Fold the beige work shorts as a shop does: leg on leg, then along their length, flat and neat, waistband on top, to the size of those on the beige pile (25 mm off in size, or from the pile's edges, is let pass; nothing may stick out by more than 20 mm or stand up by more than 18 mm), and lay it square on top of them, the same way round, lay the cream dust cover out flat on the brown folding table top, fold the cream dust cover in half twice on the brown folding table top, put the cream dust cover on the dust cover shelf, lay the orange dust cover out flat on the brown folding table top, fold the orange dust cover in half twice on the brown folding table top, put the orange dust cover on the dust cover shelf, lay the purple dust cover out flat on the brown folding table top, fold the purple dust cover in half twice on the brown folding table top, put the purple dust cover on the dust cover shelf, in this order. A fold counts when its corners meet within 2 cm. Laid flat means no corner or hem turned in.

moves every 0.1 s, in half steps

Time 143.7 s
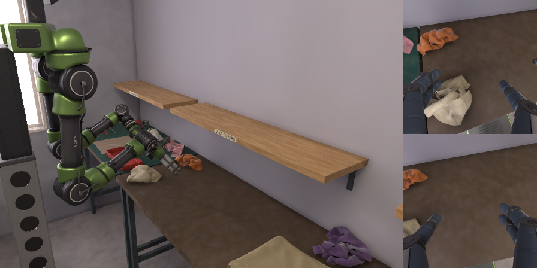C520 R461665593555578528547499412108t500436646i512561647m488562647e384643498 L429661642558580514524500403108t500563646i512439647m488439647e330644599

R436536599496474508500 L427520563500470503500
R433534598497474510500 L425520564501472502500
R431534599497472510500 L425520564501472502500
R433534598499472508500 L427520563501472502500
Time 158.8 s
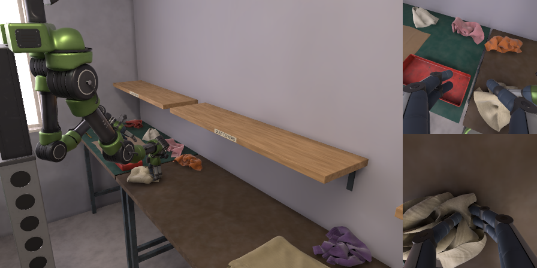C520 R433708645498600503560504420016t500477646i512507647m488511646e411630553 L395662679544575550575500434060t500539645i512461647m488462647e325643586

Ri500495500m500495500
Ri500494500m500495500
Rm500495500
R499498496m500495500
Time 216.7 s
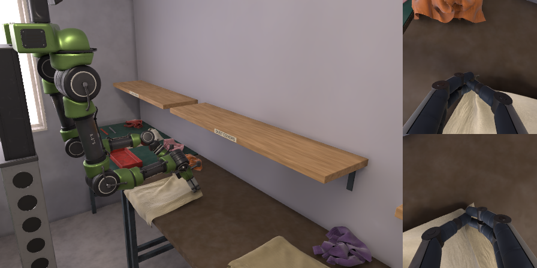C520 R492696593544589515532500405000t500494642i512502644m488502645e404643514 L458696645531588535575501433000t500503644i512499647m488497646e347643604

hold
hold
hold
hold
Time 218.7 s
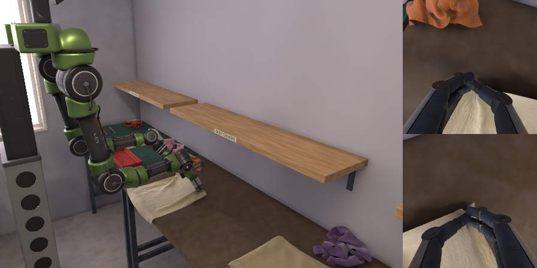C520 R496697596544588516534500406000t500494642i512502644m488502645e410643517 L462697648532588535573500432000t500503644i512499647m488497646e352642606

R547520528500490500500 L543518533500510500500
R546518526502490499500 L541518532499512498500
R540518521502490499500 L534520530499512498500
R533520515502490499500 L526522526500512500500
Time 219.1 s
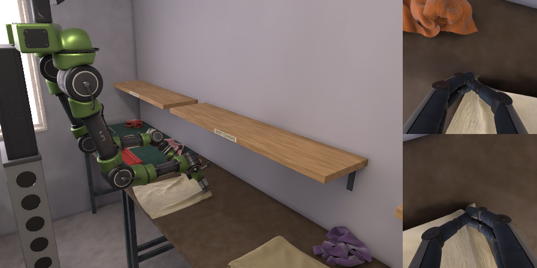C520 R504701600543588519539501408000t500494642i512502644m488502645e418640522 L469700653534588532569500427000t500503644i512499647m488497646e360640611

R528522512499490498500 L524524522500510500500
R527524510499490498500 L520524520500510500500
R527524510500490500500 L520524520500510500500
R525526507500490500500 L519522519500510500500
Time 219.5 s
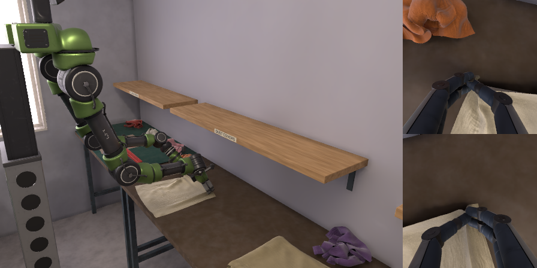C520 R508705602542588521544500410000t500493642i512502644m488502645e423638526 L473704656536588530564500424000t500503644i512499647m488497646e366638614

R518518504500492500500 L512516513
hold
L499504506
hold
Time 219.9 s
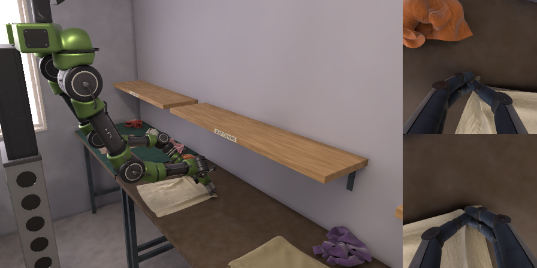C520 R511707603541588523547501412000t500493642i512502644m488502645e426637527 L475706658537589529562500422000t500503644i512498647m488497645e369636616

R500500497
hold
Rm500486493 Lt500478487i500519489m500516492
Rt500506497i500499498m500496497 Lt500490493i500508494m500505496
R500498497t500487502i500515502m500514501 Lt500513500i500484500m500487500
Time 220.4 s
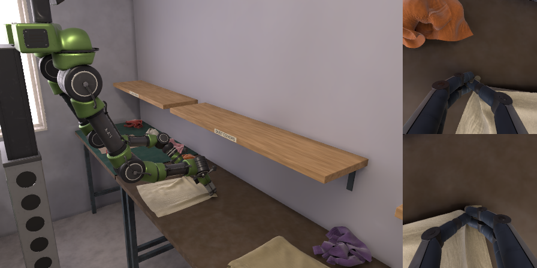C520 R511707603541588523548501412000t500493642i512502644m488502645e427637527 L475706658537589529562500422000t500503644i512498647m488497645e369636616

Rt500476504i500523503m500529502 Lt500528501i500471500m500472501
Rt500475504i500529503 Lt500528502i500471500m500472502
Rt500483501m500522501 Lt500522501i500479500m500479501
Rt500492500m500515500 Lt500510500i500491500m500491500
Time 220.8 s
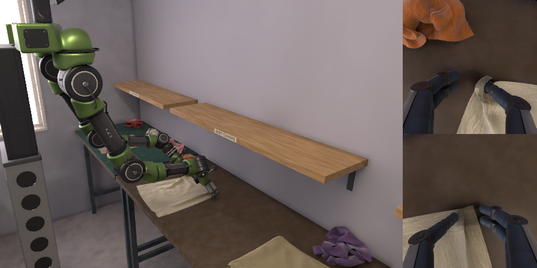C520 R511707603541588522547500412042t500469645i512528647m488527646e427637527 L475707658537588529562500422043t500530645i512470647m488471647e369636616

Rm500512500 Lt500504500m500496500
L499498498
hold
R499498498
Rm500502501
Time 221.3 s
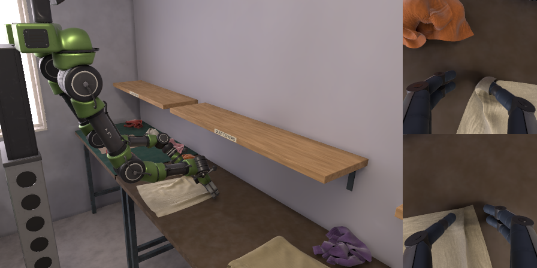C520 R511707603541588522547500412053t500466645i512533646m488538646e427637527 L475707658537588529562500422050t500534645i512467647m488467647e369636616

R499496498m500500501 L497494500
R498488497m500499501 L496488501
R498480494m500498500 L492480503
R498472494m500496500 L489474505
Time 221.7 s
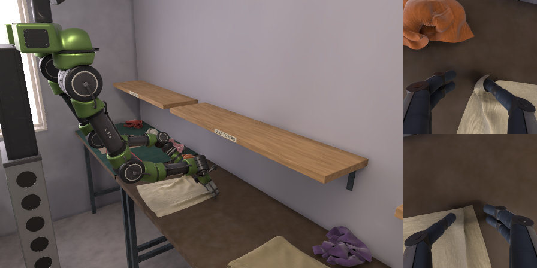C520 R511705602541588522547500412052t500466645i512533646m488537647e426637527 L474705658537588529562500422050t500534645i512467647m488467647e368637616

R497466492 L487468507
R489452488m500497500 L480452502
R481436484 L472436496
R473422480 L465422493
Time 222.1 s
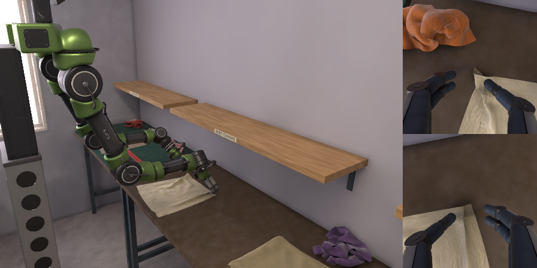C520 R509698601541588523547500412051t500466645i512533646m488534647e424638525 L471697659537588529562500422050t500534645i512467647m488467647e365638615

R471416477 L461416491
R468412476 L461414491
R469418478 L463420490
R478440484 L473440493
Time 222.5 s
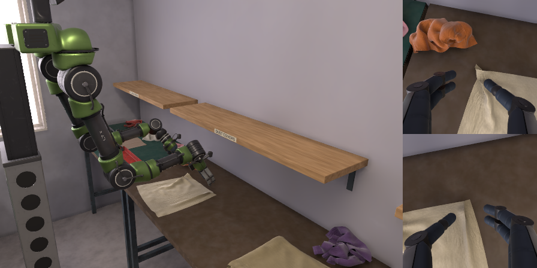C520 R505685597541588523547500412050t500466645i512533646m488533647e419640521 L466684657537588529562500422050t500534645i512467647m488467647e359640612

R486466491
hold
hold
R499498498
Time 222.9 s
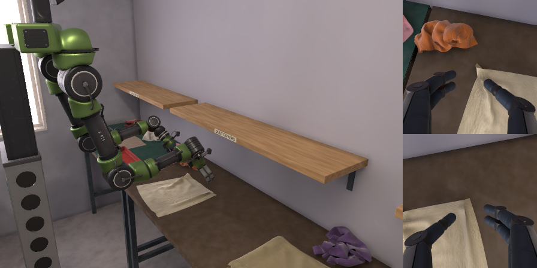C520 R504682597541588522547500412050t500466645i512533646m488533647e417641521 L464682657537588529562500422050t500534645i512467647m488467647e358641612

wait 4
R497498500 L497498500
hold
hold
hold
R501512502499498513500t500505500i500495500m500495500 L499510491488500504500t500495500i500505500m500505500
R504526505500496524500 L499524486477500509500
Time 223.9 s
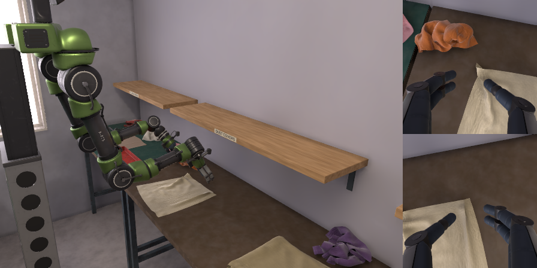C520 R504682597540589522548501412049t500467645i512532646m488533647e418641521 L464682657536589528562499422049t500533645i512468647m488468647e358640612

R507536507499494536500t500505500i500495500m500495500 L501536482466500515500t500495500i500506500m500505500
R509542509498492538500t500505500i500495500m500495500 L501542482463500517500t500495500i500506500m500505500
R509542509498492541500t500505500i500495500m500495500 L501544482461498518500t500495500i500506500m500505500
R506542508498492541500t500505500i500495500m500495500 L500544480460498517500t500495500i500506500m500505500
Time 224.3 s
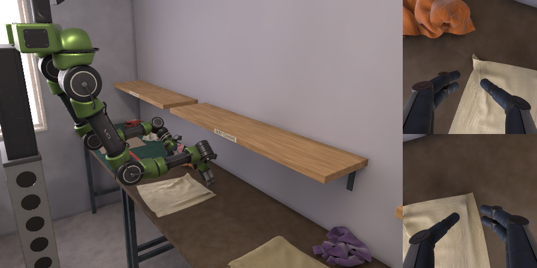C520 R505689598521595523550510414036t500473645i512526646m488526647e427637525 L465689654528595511563490423035t500527645i512475647m488474647e363638616

R506542508499494540500t500505500i500495500m500495500 L500542480460498517500t500495500i500506500m500505500
R506542508499494540500t500505500i500495500m500495500 L499542478460498517500t500495500i500506500m500505500
R506544508499494540500t500505500i500495500m500495500 L500542480460498517500t500495500i500506500m500505500
R506542508499492540500t500505500i500495500m500495500 L501542482462498515500t500495500i500506500m500505500
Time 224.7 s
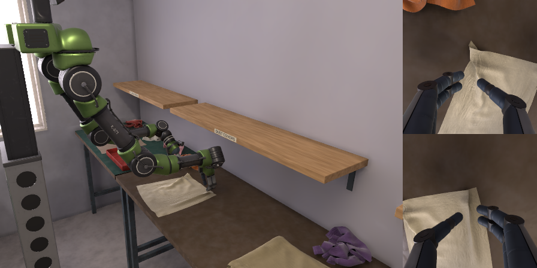C520 R505696600499597523550520415024t500479645i512520646m488521647e440630531 L465696650519598490565480427023t500521645i512482647m488480647e370635621

R505538504500494530500t500505500i500495500m500495500 L502540486472500513500t500495500i500506500m500505500
R504534502t500505500i500495500m500495500 L500536490483500507500t500495500i500506500m500505500
R500532500t500505500i500495500m500494500 L501534494t500495500i500506500m500505500
R497530500t500505500i500495500m500494500 L499532496t500495500i500506500m500505500
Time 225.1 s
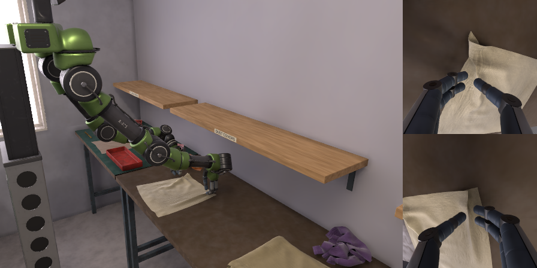C520 R506703600486596522549526417012t500485645i512514647m488515647e451622535 L465702648514597478567475430011t500515645i512489647m488486647e375631626

R497524500t500505500i500495500m500494500 L500526497t500495500i500506499m500505500
R497520500t500505500i500495500m500494500 L499520498t500495500i500505499m500505500
R497516500t500505500i500495500m500494500 L499516498t500495500m500505500
R497512500t500505500i500495500m500494500 L497514500t500495500i500502500m500505500
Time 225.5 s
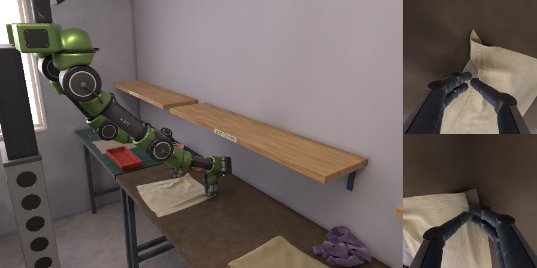C520 R506707600485596522549526417000t500491645i512509647m488508647e454618537 L465706648514597478567474430000t500509645i512495646m488491647e377630627

R498508497t500505500i500495500m500494500 L491510504502504499500t500499500m500501500
Rt500505500i500495500m500494499 L484504509502506499500t500494497i500506498m500505498
R499500496t500505500i500495500m500495499 L478500511503508498500t500486493i500512495m500511495
Rt500506497i500496498m500494497 L475500513500510497500t500479488i500517491m500517492
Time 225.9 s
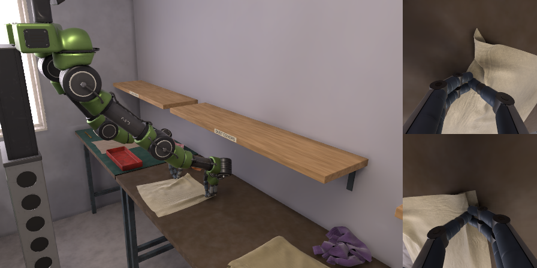C520 R506708600486596522549526417000t500495647i512504647m488504648e455617538 L464707649514597478565474428000t500504644i512497646m488496645e376630627

R499498496t500515492i500489495m500487494 L473500514500510497500t500480488i500517491m500516492
R499498496t500523486i500482491m500480490 L475498516500510497500
Rt500524485i500481490m500479489 L475498513502510499500
R498496494 L475498513503510498500
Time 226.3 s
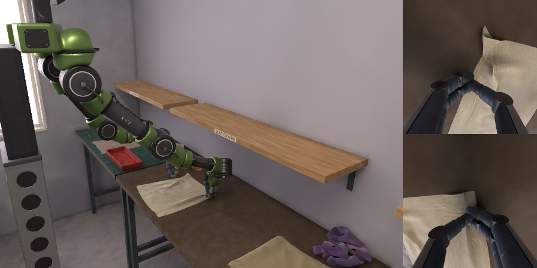C520 R507708600486596522549526417000t500498644i512501646m488501647e456616538 L460708652514596478560474425000t500502643i512499645m488498645e375631628

R498496494 L475498513503510498500
R498496494t500521487 L475498513502510496500
R499496496 L475498513500510497500
R499498496 L475500513502510499500
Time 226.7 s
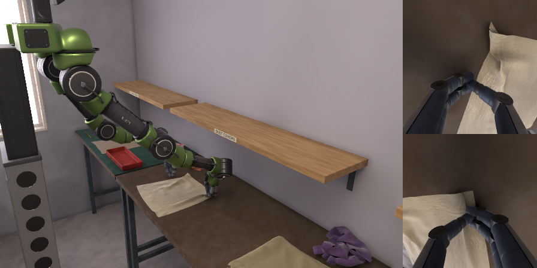C520 R507708599486596522549526417000t500499644i512501646m488500646e456616537 L456708654515597478556474421000t500501643i512499645m488498645e373631628

R499498496
L489498505
L494498502500502500500
hold
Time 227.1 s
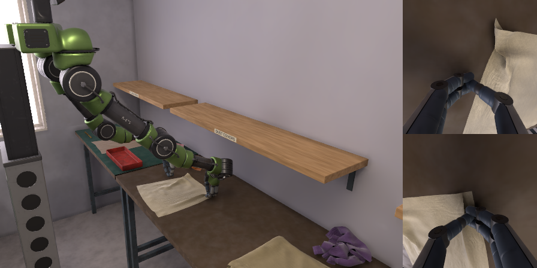C520 R507708599486596522549526417000t500499644i512501646m488500646e457616537 L454708655514597478553474419000t500501643i512499645m488498645e373631629

hold
L499498498
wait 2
R496496498
R493494497
hold
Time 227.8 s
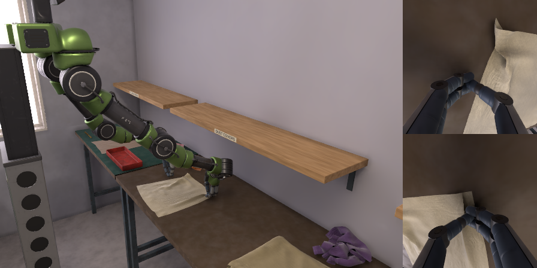C520 R507708599486596522549526417000t500499644i512501646m488500646e456616537 L454708655514597478553474419000t500501643i512499645m488498645e373631629

hold
hold
hold
Rt500496501i500503500m500504500
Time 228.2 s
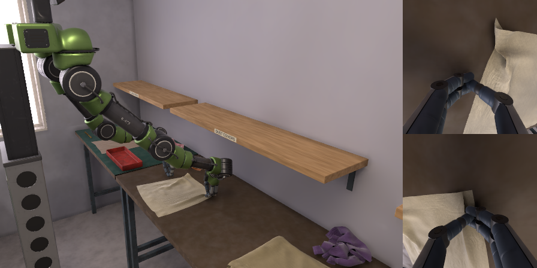C520 R507708599486596522549526417000t500499644i512501646m488500646e455617537 L454708655514597478553474419000t500501643i512499645m488498645e373631629

hold
Rt500522486i500482490m500481489
hold
Rt500522487
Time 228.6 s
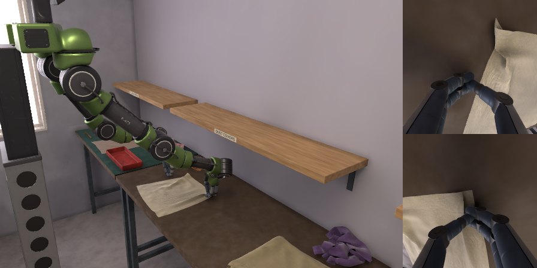C520 R507708599486596522549526417000t500500643i512501645m488500646e455617537 L454708655514597478553474419000t500501643i512499645m488498645e373631629

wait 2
Rt500497502i500502501m500503501
Rt500496502
Rt500496502i500502501m500503501
Rt500523486i500481490m500479489
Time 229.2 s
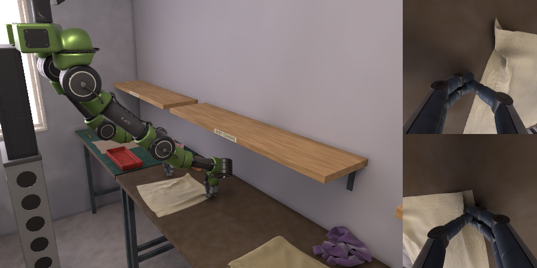C520 R507708599486596522549526417000t500497645i512503647m488503647e455617537 L454708655514597478553474419000t500501643i512499645m488498645e373631629

hold
hold
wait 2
Rt500495502i500503501m500504501
hold
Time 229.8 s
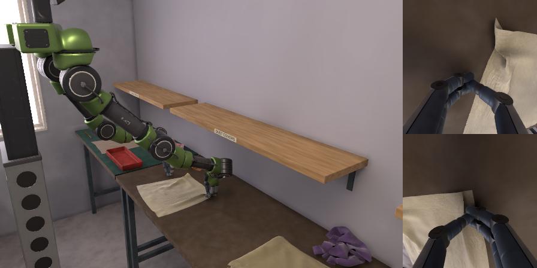C520 R507708599486596522549526417000t500498645i512503647m488502647e455617537 L454708655514597478553474419000t500501643i512499645m488498645e373631629

hold
Rt500523486i500481490m500479489
L500492497
R496494498 L509478496
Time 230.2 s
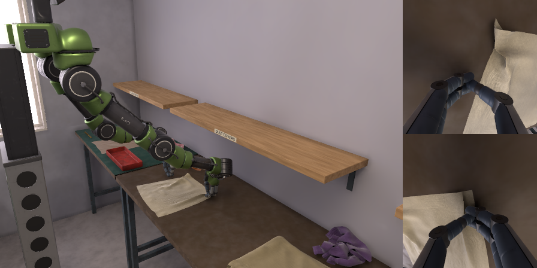C520 R507708599486596522549526417000t500500643i512501646m488500646e455617537 L454707655514597478553474419000t500501643i512499645m488498645e373631629

L517468490500498500500
L531474482498488501500
Rt500495502i500503501m500504501 L540486473498480504500
R496498498 L547496469496472505500
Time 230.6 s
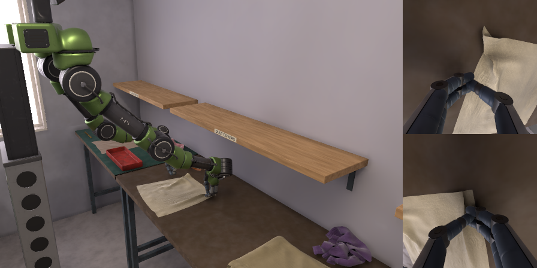C520 R507707599486596522549526417000t500498644i512502647m488502647e455618537 L459704652514597478559474423000t500501643i512499645m488498645e374631628

L543500471496474505500
R496500498i500501500 L529506479
R496500498t500499500i500499499m500500499 L515510487498490501500
R496500498t500500499m500499499 L504514492
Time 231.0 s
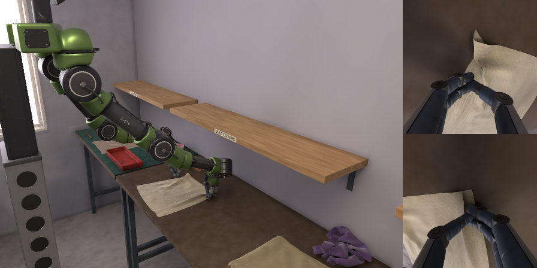C520 R507708599486596522549526417000t500498644i512503646m488503646e455618537 L464705649514597478566475430000t500501643i512499645m488498645e376631627

R497500500t500523486i500481489m500479489 L501516494
Rt500522487i500481490 L500516497
R498500497 L497514500500502500500
Rm500482491 L491510504502504499500
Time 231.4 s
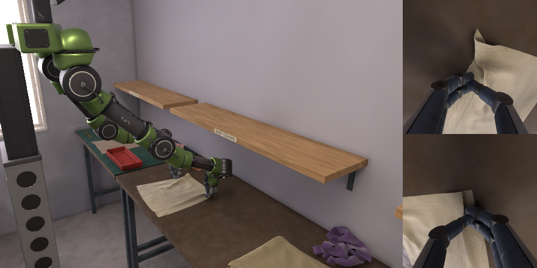C520 R507708599486596522549526417000t500501643i512500645m488500645e456617537 L464708649514597478566474430000t500501643i512499645m488498645e377630627

L483504510502506499500
R498496497 L477502512502508499500
R498496497 L473500514500510497500
R499496496 L473500514500510497500
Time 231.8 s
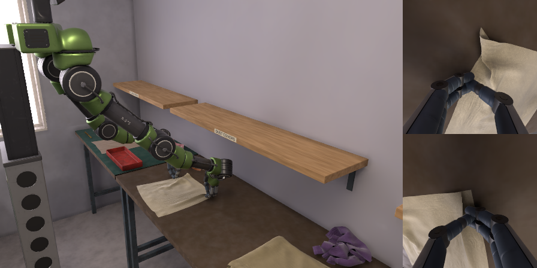C520 R507708599486596522549526417000t500500643i512500645m488499646e456617537 L461708651514597478563474427000t500501643i512499645m488498645e376630628

L473500514500510497500
R499498496 L473500514502510499500
R498498494 L475500516502510499500
L475498516502512499500
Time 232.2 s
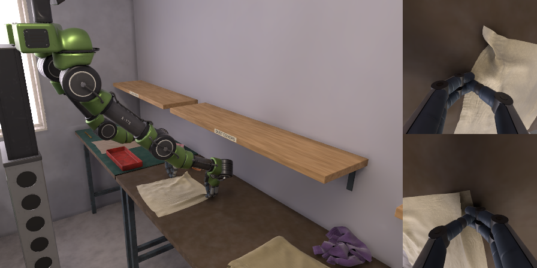C520 R507708598486596522549526417000t500500643i512500645m488499646e456616537 L458709653514597478559474423000t500502643i512500645m488498645e374631629

L475498516503512498500
R498496497 L473498514503510498500
R498496497 L475500513502508499500
L483498507502506499500
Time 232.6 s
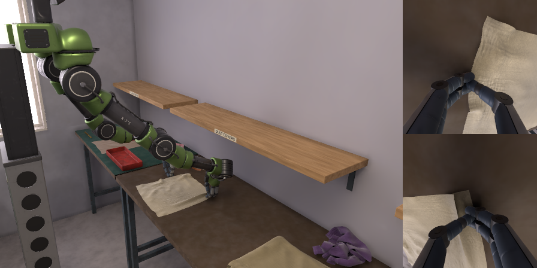C520 R508708598486596522549526417000t500500643i512500645m488499646e456616537 L454709656514597478554474420000t500501643i512500645m488498645e373631629

L491498504
hold
hold
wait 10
R498472497t500518489i500485492m500484491 L496474501t500484490i500514492m500513493
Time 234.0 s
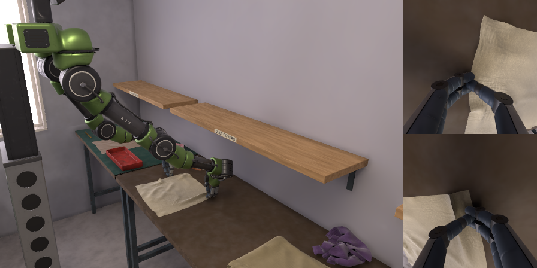C520 R508708598486596522549526417000t500500643i512500645m488499646e456616537 L453709656514597479553474419000t500501643i512500645m488498645e373631630

R496448495499500498500t500505496i500497497m500497496 L494450502t500496496i500502497m500501497
R489432485499502491500t500481502i500512500m500516501 L490434500506498498500t500517502i500487500m500482501
R477428472497502485500t500469502i500526501m500530501 L485430496513496498500t500530503i500474501m500477502
R466428460495502479500t500471503m500526501 L481426494522496496500i500476502m500473502
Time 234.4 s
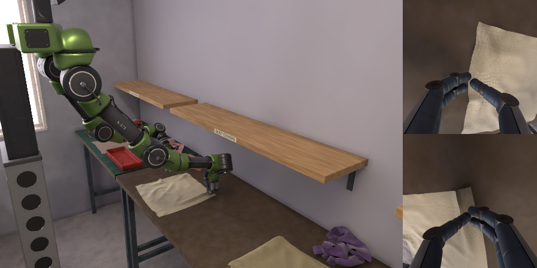C520 R507700596489597521549524416008t500486644i512510645m488512646e447625532 L453701657515597481554476419011t500515644i512489645m488486645e369634627

R460422452493502473500t500480501i500523501m500521500 L477420492526494496500t500519501i500478501m500481501
R457418447492502469500t500491500 L477414492530494493500
R456412446492504469500m500506500 L476412490531492495500i500493500
R454410444493504466500 L476410490533492494500
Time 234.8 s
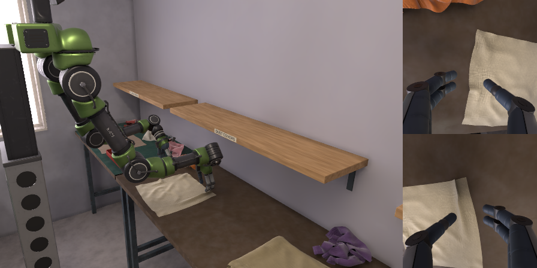C520 R501688589504598518551513415048t500467645i512532646m488532646e431636524 L449688656518598497556487418049t500534645i512468646m488468646e361638619

R454408444493504466500 L476410490533492494500
R458418449493502470500 L480420492529492496500
R470444465495502479500 L485444496520494498500
L492470499
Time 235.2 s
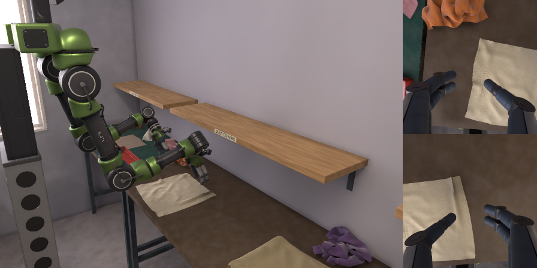C520 R495675581521597514551502414050t500466645i512533646m488533646e418641518 L446675655521597513559499419050t500534645i512467646m488467646e356641613

hold
R499496498
hold
hold
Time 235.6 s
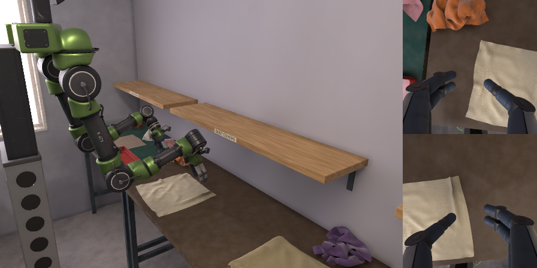C520 R495674580523596513550500414050t500466645i512533646m488533646e417641518 L446674656520597515559500420050t500534645i512467646m488467646e355641613

hold
hold
R500500500
hold
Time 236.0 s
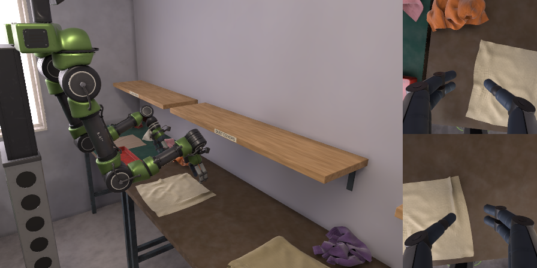C520 R495674580523596513550500414050t500466645i512533646m488533646e417641518 L446674655521597515559500420050t500534645i512467646m488467646e355641613

hold
hold
hold
R511520515504498505500t500505500i500495500m500495500 L518518501495500496500t500495500i500504500m500505500
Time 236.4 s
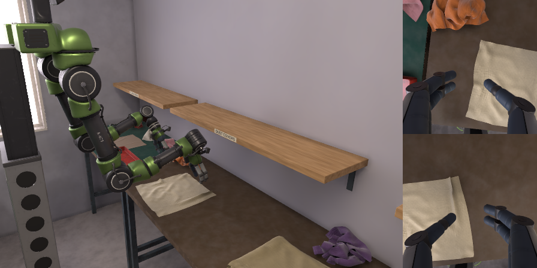C520 R495674580523596513550500414050t500466645i512533646m488532646e417641518 L446674656521597515559500420050t500534645i512468646m488467646e355641613

R522540531509494509500 L539540506489502495500
R533558543512492513500t500505500m500495500 L555558512484502495500t500495500i500505500
R538564546515492514500t500505500i500495500m500495500 L562566514483500493500t500495500i500504500m500505500
R538566546515492514500t500505500i500495500m500495500 L564566513483500493500t500495500i500504500
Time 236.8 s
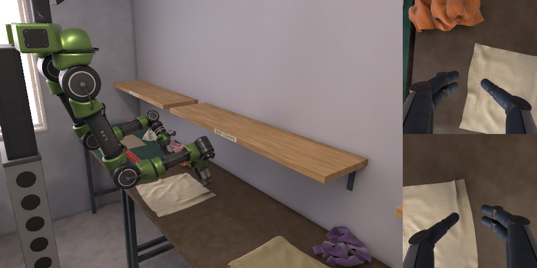C520 R500683587515597520554509416037t500473645i512527646m488526646e423639521 L455683657523597507559492420038t500528645i512473646m488473646e360639616

R538564546514492512500t500505500i500495500m500495500 L563566511481500491500t500495500i500504500m500504500
R536564546514492512500t500505500i500495500m500495500 L563566511481500491500t500495500i500504500m500504500
R536562546514492512500t500505500i500495500m500495500 L561564513483500493500t500496500i500504500m500504500
R532556541t500505500i500496500m500495500 L557556513486500495500t500496500i500504500m500504500
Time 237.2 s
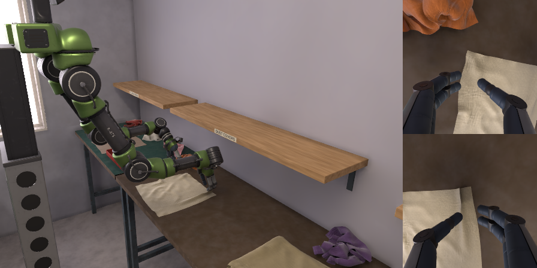C520 R506693594507596527556519419025t500479645i512521646m488520646e433635525 L465694659527596497558482421027t500522645i512477646m488478646e368635623

R527546534t500505500i500495500m500495500 L548548515t500496500i500504500m500504500
R522540531t500505500i500496500m500495500 L541540515t500496500i500504500m500504500
R520536528t500505500i500495500m500495500 L537536513t500496500i500504500m500504500
R517534527t500505500i500495500m500495500 L535534514t500496500i500504500m500504500
